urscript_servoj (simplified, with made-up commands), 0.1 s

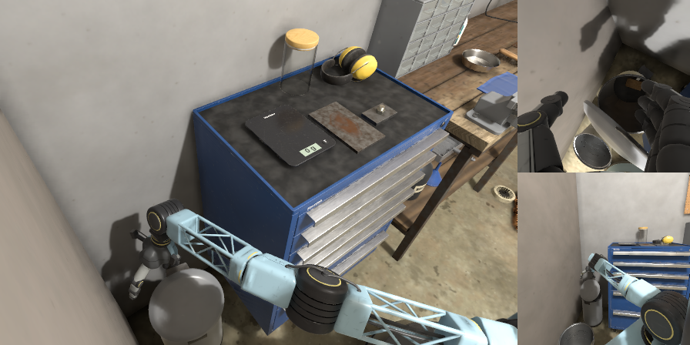R joints -1 78 -54 38 74 74 77, 1034 -162 541, 24 24 -94, -33 -89 -31, 126, tips 0 -76 176, 30 73 178, 0 73 178, -30 73 178. Torso joints 146. Camera 675 313 1609, 5 -68 -73, -99 -13 5
servoj([-0.0135, 1.3606, -0.9474, 0.6700, 1.2890, 1.2982, 1.3453])
rq_move(44)
set_thumb([0.000, -0.076, 0.176])
set_index([0.030, 0.073, 0.178])
set_middle([0.000, 0.073, 0.178])
set_ring([-0.030, 0.073, 0.178])
set_torso([0.146])

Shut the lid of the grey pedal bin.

servoj([-0.0216, 1.3871, -0.9681, 0.6998, 1.3189, 1.2014, 1.1623])
rq_move(43)
set_torso([0.144])
